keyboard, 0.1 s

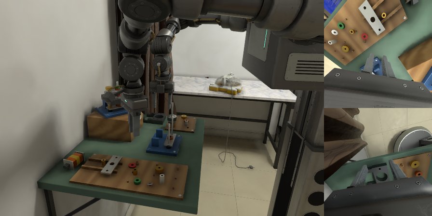R 5 383 1064, 0 100 0, 98 0 -20, 62. L -86 335 688, 1 100 0, -48 0 88, 23. Base. Camera 435, 1 35 94, 100 -2 0

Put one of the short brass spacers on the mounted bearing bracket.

L> a11 f6 s6 e4
